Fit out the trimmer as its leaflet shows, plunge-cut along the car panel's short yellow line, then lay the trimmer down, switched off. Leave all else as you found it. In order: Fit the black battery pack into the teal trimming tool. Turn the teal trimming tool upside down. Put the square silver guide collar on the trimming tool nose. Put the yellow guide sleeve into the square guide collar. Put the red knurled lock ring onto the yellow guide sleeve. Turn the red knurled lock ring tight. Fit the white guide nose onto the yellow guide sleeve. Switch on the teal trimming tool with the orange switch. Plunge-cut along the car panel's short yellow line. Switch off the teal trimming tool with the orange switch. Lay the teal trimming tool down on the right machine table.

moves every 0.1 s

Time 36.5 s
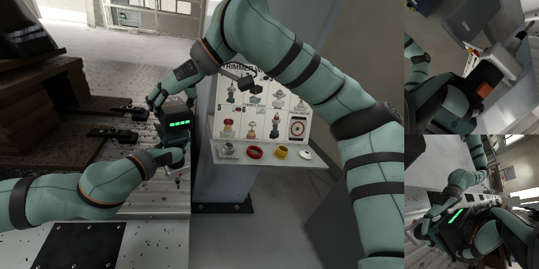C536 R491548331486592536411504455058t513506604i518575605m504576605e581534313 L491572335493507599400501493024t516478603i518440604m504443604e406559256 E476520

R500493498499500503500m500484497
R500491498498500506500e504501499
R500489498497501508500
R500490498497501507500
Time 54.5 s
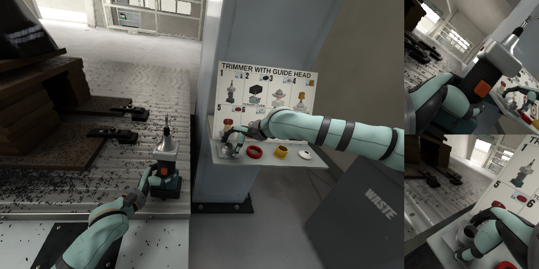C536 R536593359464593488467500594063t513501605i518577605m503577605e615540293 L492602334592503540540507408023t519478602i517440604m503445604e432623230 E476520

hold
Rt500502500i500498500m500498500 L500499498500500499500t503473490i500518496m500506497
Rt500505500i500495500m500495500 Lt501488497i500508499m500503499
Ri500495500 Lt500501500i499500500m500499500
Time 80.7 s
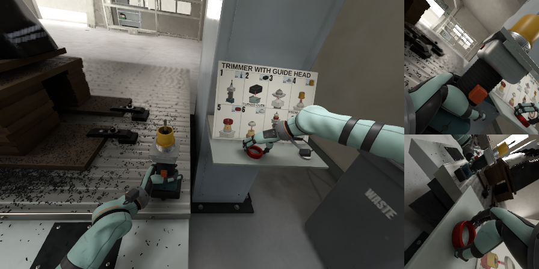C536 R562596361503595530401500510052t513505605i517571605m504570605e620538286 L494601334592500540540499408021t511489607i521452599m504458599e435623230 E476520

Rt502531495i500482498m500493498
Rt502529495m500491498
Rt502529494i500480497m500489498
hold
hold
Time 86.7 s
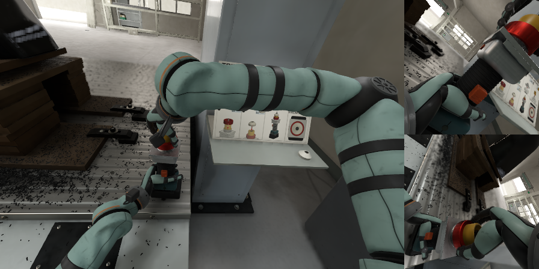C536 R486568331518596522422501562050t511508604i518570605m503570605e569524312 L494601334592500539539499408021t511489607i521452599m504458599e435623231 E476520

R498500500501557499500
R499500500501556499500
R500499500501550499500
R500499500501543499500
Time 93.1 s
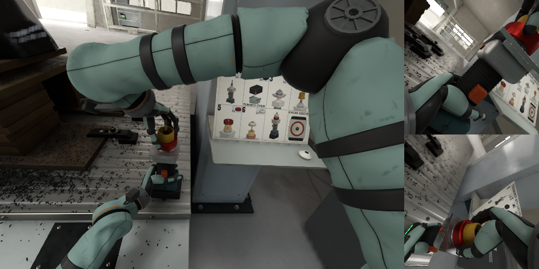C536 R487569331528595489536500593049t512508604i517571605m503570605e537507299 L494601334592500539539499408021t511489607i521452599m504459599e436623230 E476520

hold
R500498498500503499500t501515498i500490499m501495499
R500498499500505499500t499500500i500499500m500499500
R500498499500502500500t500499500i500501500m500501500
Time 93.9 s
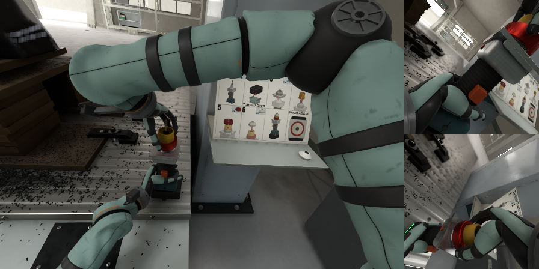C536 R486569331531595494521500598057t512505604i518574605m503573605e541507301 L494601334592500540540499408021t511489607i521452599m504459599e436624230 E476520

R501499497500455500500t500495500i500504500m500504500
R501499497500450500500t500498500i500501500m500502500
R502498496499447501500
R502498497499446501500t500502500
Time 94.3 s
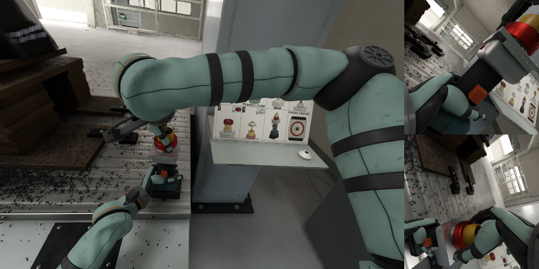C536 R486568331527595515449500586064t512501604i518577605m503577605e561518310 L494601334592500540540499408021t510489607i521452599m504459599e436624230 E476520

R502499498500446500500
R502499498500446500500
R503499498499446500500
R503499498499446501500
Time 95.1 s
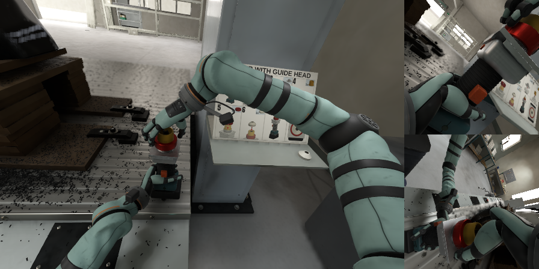C536 R487568331483595526418501443062t512502604i518577605m503577605e580544316 L494601334592500540540499408021t511489607i521452599m504459599e435624230 E476520

R500499499499459500500
R500498498499470500500
R500498498500481500500
R499498498500490500500
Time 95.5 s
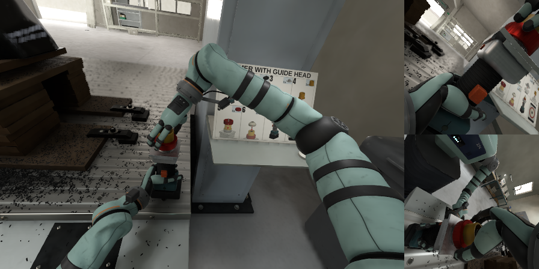C536 R487568331472595515452500412062t512502604i518577605m503577605e571547318 L494601334592500540540499408021t511489607i521452599m504459599e436624230 E476520

hold
hold
hold
R500499498500499500500t500506500i500494500m501495500
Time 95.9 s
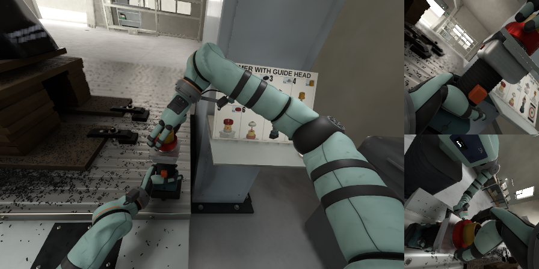C536 R487568331472595514455500411062t512502604i518577605m503577605e570547318 L494601334592500540540499408021t510489607i521452599m504459599e436624230 E476520

R500499498500497500500
R500499498500496499500m500495500
Rt500505500i500499500m500495500
Rt500500501m500495500
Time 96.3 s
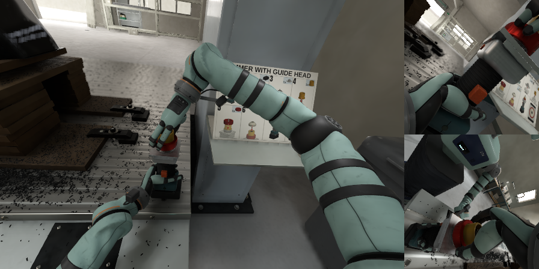C536 R487569331472595513459500409053t513507604i518573605m503571605e569547318 L494601334592500540540499408021t511489607i521452599m504459599e436624230 E476520

R500498499500502500500t500501500i500498500m500500501
R500498498500509500500t501512500i500492500m500498500
R500498498500519500500t501523497i500485499m500494499
R499498497501531500500t503530495i499481498m500491498
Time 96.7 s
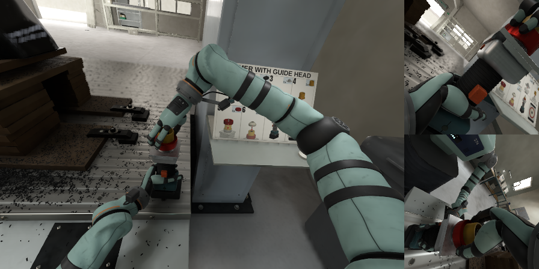C536 R487569331476595518441500420050t512508605i518571605m503571605e572547318 L494601334592500540540499408021t511489607i521452599m504459599e436624230 E476520

R499498497501542500500m500491498
R499498497500550500500t503528494i499480497m500490498
R498499497500554501500
R497498497501555501500
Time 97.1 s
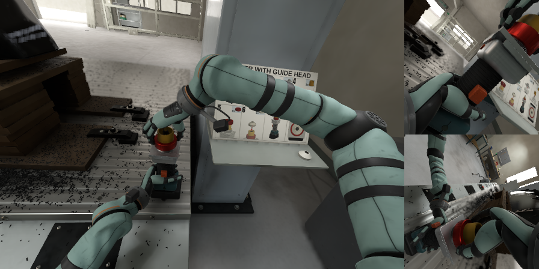C536 R487569331496595530401501483049t512509605i518571605m503570605e582540315 L494601334592500539539499408021t511489607i521452599m504459599e435624230 E476520

R497498497501555500500
R497499498500556500500
R497498499501557501500
R497498500501557500500e454465495
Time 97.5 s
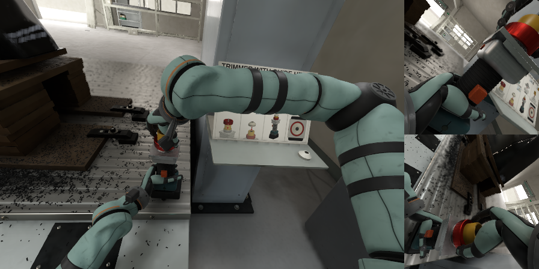C536 R487569331519595523422500563049t512509605i518571605m503570605e573528313 L494601334592500539539499408021t511489607i521452599m504459599e435623230 E476520

R497498500501556499500
R498498500501556499500
R499498500501556499500
R499498501501550499500
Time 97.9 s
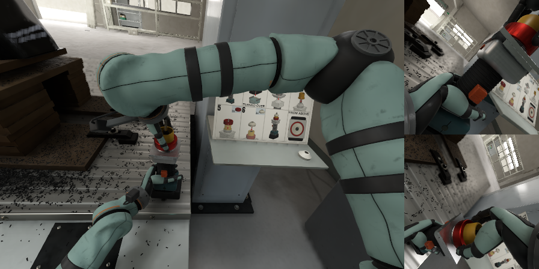C536 R487569331530595501495501600049t512509604i518571605m503570605e551512307 L494601334592500539539499408021t511489607i521452599m504459599e435623231 E476520

R499497500501542499500
R500497500501531499500
R500497499501520499500
R500497499
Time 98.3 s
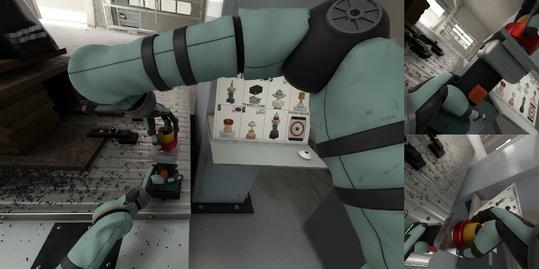C536 R487569331529595490533500594049t512508604i518571605m503570605e538507299 L494601334592500539539499408021t511489607i521452599m504459599e436623231 E476520

R500497499500503500500
hold
hold
R500497499500503499500t503522497i499486499m501493499
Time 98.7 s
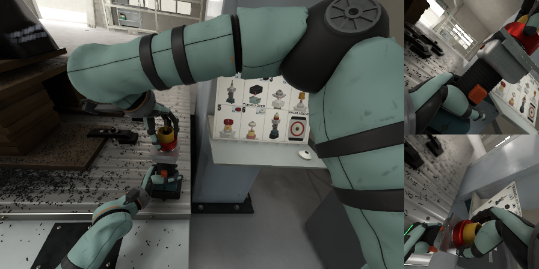C536 R487569331528595489536500593049t512508604i518571605m503569605e537507299 L494601334592500539539499408021t511489607i521452599m504459599e435623230 E476520

R500497499500505499500t501508500i500495500m500498500
R500498498500502500500t500499500i500501500m500501500
R500498498500496500500t500499500i500501500m500501500
R500498498500487500500t500499500i500502500m500502500
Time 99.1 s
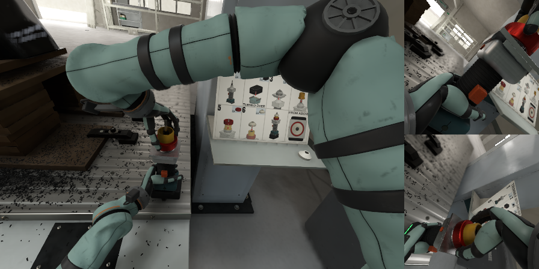C536 R487569331529595489534500594053t512506605i518572605m503571605e536506298 L494601334592500540540499408021t511489607i521452599m504459599e436623230 E476520

R500498498500477500500t500498500i500502500m500502500
R500498497500465500500t500494500i500505500m500506500
R500498497500455500500i500505500m500506500
R501499497500450501500t501497500i500503500m501503500
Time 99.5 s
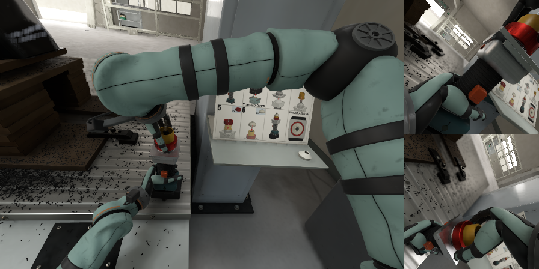C536 R486569331531595507478500597064t512501605i518577605m503577605e550511305 L494601334592500540540499408021t510489607i521452599m504459599e436624230 E476520

R502499497499447501500t501500500i499500500
R502499497499446500500
R502499497500446500500t500501500
R503499497500446500500t500501500
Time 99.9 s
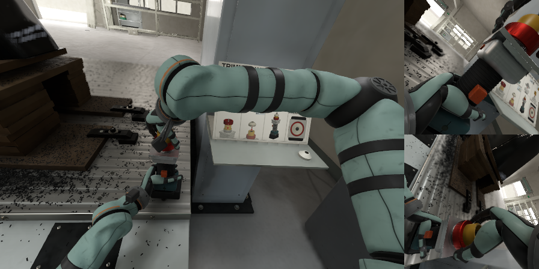C536 R486569331516595527413501550063t513501605i517577605m504576605e571525313 L494601334592500540540499408021t510489607i521452599m504459599e436624230 E476520

R503498498500446501500
R502498499499445501500
R502499500499445500500
R501499500499446500500
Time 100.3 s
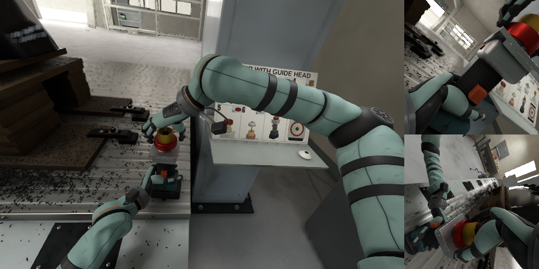C536 R487569331492595530405502470062t513502605i517577605m504576605e582538314 L494601334592500540540499408021t510489607i521452599m504459599e435624230 E476520

R501499499499447501500
R500499499499452501500
R500499499499459500500
R499498498499470500500
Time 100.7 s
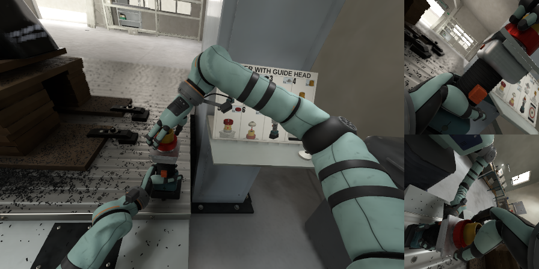C536 R487569331474595518444500417062t513502605i517577605m504576605e575546317 L494601334592500540540499408021t510489607i521452599m504459599e436624230 E476520

R499498498499481500500
R500498498499491499500
R500499498500497499500
hold
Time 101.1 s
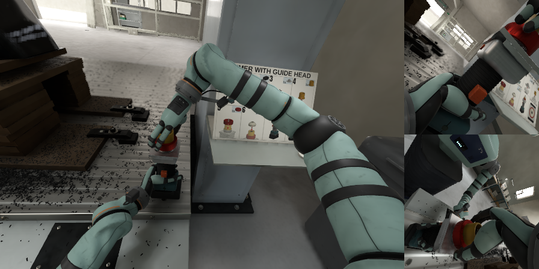C536 R487569331472595514455500411062t513502605i517577605m504576605e570547318 L494601334592500540540499408021t510489607i521452599m504459599e436624230 E476520

hold
R500498498500499500500t500502500i500497500m500497500
R500498498500497500500t500504500i500495500m500495500
R500499499500497500500t500504500m500495500
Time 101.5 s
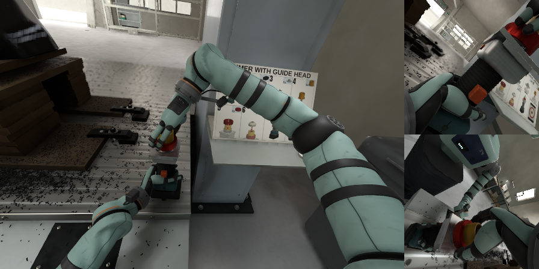C536 R487569331472595513458500409057t513504605i517573605m504573605e570547318 L494601334592500540540499408021t510489607i521452599m504459599e436624230 E476520

R499499499500497500500t500504500i500495500m500495500
R500498498t500504500i501500500m500495500
R500498498500502500500t500504500m500495500
R500498498500510500500t500505500i500496500m500499500
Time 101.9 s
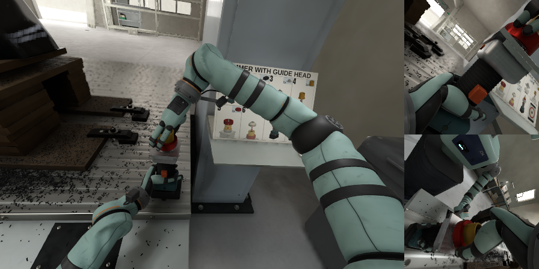C536 R487569331472595513456500410053t513506605i518573605m504570606e569547318 L494601334592500540540499408021t511489607i521452599m504459599e436624230 E476520

R500498498501519500500t501516499i500489500m500495499
R500498497501531500500t502526496i499482498m500492498
R499498497500542500500t502527495i499482498m500490498
R499498497500550500500t502528495i499480497m500489498
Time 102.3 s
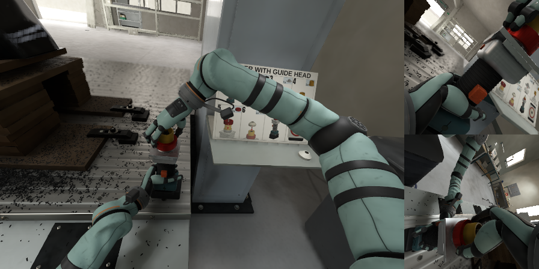C536 R487569331484595526417501444049t513509605i518571605m503570605e578545316 L494601334592500540540499408021t511489607i521452599m504459599e435624230 E476520

R498498497500555500500m500489498
R498498497500556500500
R498498497501555501500
R497498498501556501500
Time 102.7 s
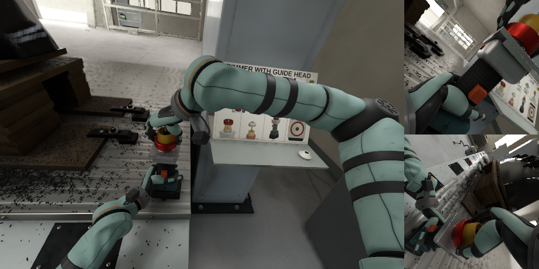C536 R487569331508595529403501525049t513508605i518571605m503570605e580534313 L494601334592500539539499408021t510489607i521452599m504459599e435623230 E476520

R497498499501557500500
R497498500501556500500
R498498500501556500500e447463489
R498498500501556499500
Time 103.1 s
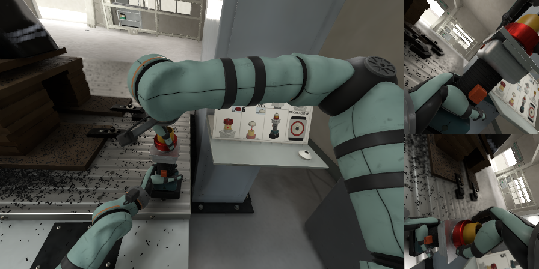C536 R487569331527595513455501589049t512508605i518571605m503569605e563519310 L494601334592500539539499408021t510489607i521452599m504459599e435623230 E476520

R499498500501556499500
R499498501501550499500
R500497500501542499500
R500497499501531499500
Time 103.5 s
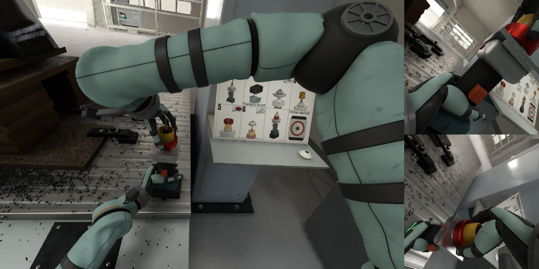C536 R487569331530595492523501597049t512508605i518571605m503569605e542507301 L494601334592500539539499408021t510489607i521452599m504459599e436623230 E476520

R500497499501520499500
R500497499501510500500
hold
hold
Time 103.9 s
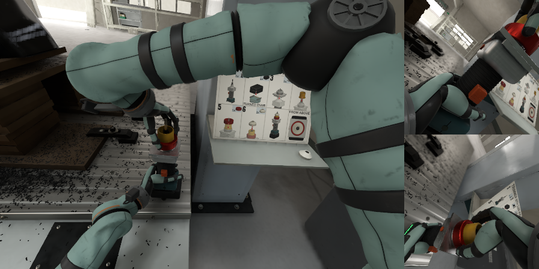C536 R487569331529595489536500593049t512508605i518570605m503569605e537506298 L494601334592500539539499408021t510489607i521452599m504459599e436623230 E476520

R500497498500503500500t502522497i499486499m501492499
R500497499500505500500t501507500i500495500m500497500
R500498499500502500500t500499500i500501500m500501500
R500498499500496500500t500499500i500501500m500501500
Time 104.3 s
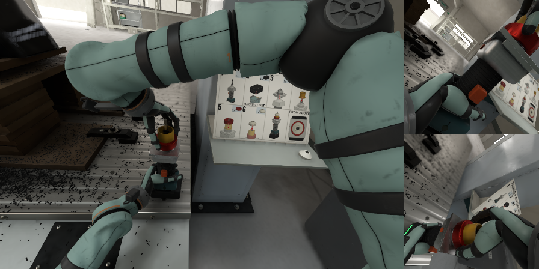C536 R487569331528595488538500592053t512506605i518572605m503570606e536506297 L494601334592500539539499408021t510489607i521452599m504459599e436623230 E476520

R500498498500487500500t500499500i500502500m500502500
R500498497500477500500t500499500i500502500m500502500
R500498497500465500500t500495500i500506500m500506500e533514520
R501498497500455500500i500505500
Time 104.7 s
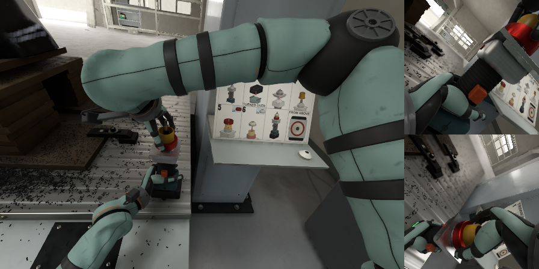C536 R486569331531595498506500600057t512504605i518574605m503573606e545508303 L494601334592500540540499408021t510489607i521452599m504459599e436624230 E476520

R501499497500450500500t500498500i500502500
R501499497500447500500m501501500
R502499497500446500500
R503499497499446500500
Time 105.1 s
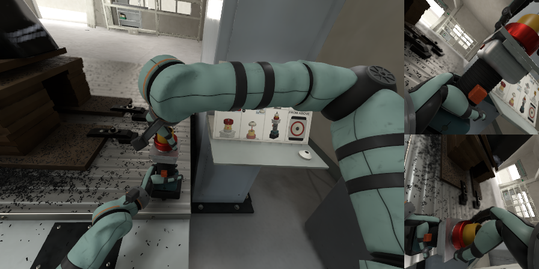C536 R486569331521595523425501567062t512502605i518576605m503577606e566522312 L494601334592500540540499408021t510489607i521452599m504459599e436624230 E476520

R503498497499446500500
R502498498499446501500
R502499499499446501500
R502499500499446501500
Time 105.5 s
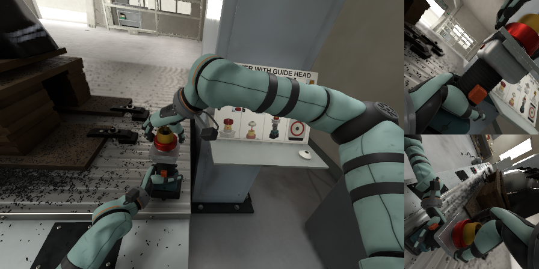C536 R487569331498595531400501491062t512502605i518576605m504577606e581535313 L494601334592500540540499408021t510489607i521452599m504459599e435624230 E476520

R501499500499446501500
R501499500499447501500
R500499499499452500500
R500498498499459500500
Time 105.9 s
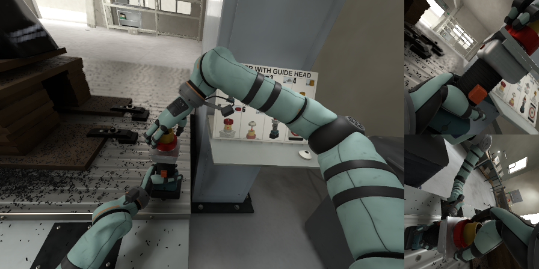C536 R487569331477595521434501425062t512502605i518576605m504577606e577545317 L494601334592500540540499408021t510489607i521452599m504459599e436623230 E476520

R500498498499470500500
R499499498499481500500
R499498498500490500500
hold
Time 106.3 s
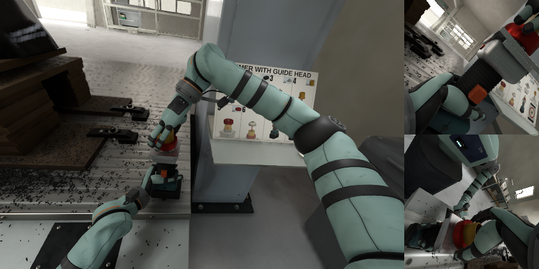C536 R487569331472595514455500411062t512502605i518576605m504577606e570547318 L494601334592500540540499408021t510489607i521452599m504459599e436624230 E476520

hold
hold
R500499498500499500500t501504500i500495500m500495500
R500499499500497500500
R500499499500496500500
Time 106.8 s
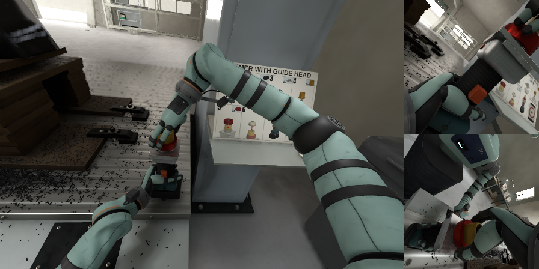C536 R487569331472595513457500410057t513504605i518574605m504573606e570547318 L494601334592500540540499408021t510489607i521452599m504459599e436624230 E476520

Rt500503500i500501500m500495500
R500498498t500504500i500501500m500495500
R500498498500502499500m500499500
R500498498500509500500i500497500m500498499
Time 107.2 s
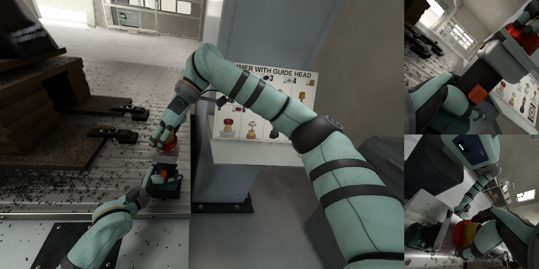C536 R487569331472595513458500409054t513506605i518574605m504571606e569547318 L494601334592500539539499408021t510489607i521452599m504459599e436623230 E476520

R500498497500519500500t501514499i500490500m500494499
R499498497501531500500t502524497i500483499m500490498
R499498497501542500500t503527495i499482498m500489498e527488492
R499498497500550500500t502528495i499481498m500488498
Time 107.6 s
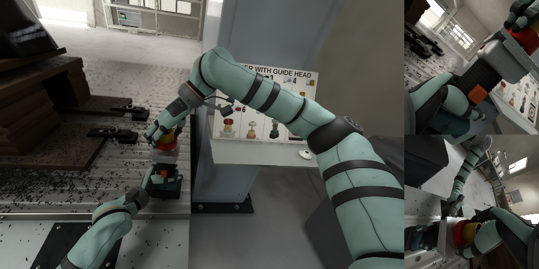C536 R487569331479595522429501430050t512508605i518571606m503570605e578544316 L494601334592500539539499408021t510489607i521452599m504459599e436624230 E476520

R498498497500554500500
R498498497500555501500
R498498498501556501500i499481497
R497498499501556500500
